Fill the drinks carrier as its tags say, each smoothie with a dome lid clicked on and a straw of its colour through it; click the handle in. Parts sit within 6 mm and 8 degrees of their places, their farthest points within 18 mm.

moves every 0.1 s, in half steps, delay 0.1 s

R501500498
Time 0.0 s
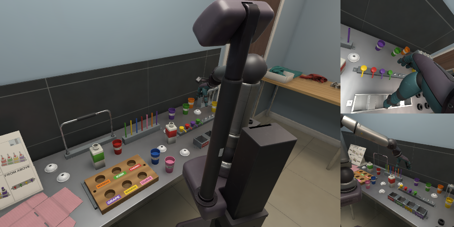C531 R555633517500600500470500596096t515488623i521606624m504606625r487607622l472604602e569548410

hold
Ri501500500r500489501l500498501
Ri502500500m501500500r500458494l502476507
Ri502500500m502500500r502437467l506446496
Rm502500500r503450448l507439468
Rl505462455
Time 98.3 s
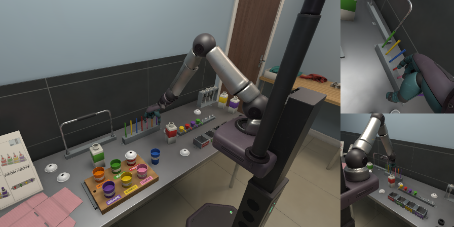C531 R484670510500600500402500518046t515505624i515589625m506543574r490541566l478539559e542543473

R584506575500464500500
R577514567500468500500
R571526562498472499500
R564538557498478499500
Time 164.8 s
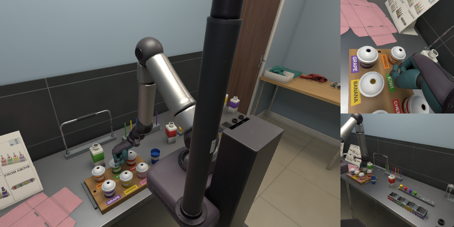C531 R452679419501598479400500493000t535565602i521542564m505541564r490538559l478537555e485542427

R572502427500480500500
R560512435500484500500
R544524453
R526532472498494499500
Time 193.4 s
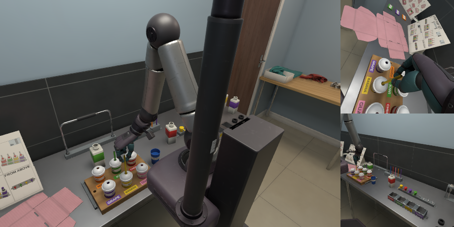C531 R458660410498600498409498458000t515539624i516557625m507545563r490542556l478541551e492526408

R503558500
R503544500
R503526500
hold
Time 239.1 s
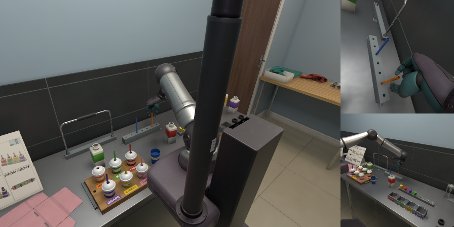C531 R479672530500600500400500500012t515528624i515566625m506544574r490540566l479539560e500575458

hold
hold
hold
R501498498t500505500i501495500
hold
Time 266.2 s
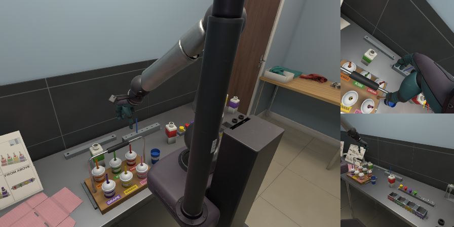C531 R457621433500600500436500576073t515503625i524591626m506590626r490541566l478539559e533511379

hold
hold
hold
hold
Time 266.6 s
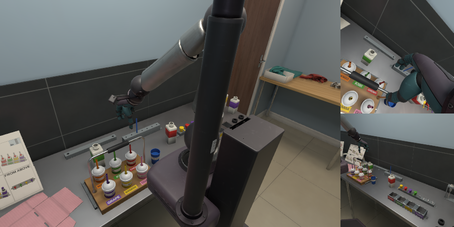C531 R457621433500600500436500576073t515503625i524591626m506590626r490541566l478539559e533511379

hold
hold
hold
hold
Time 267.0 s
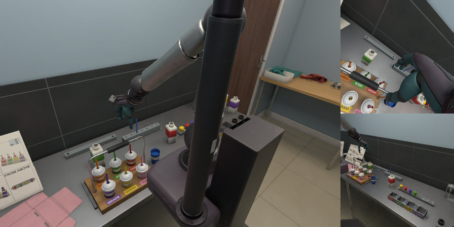C531 R457621433500600500436500576073t515503625i524591626m506590626r490541566l478539559e533511379

done
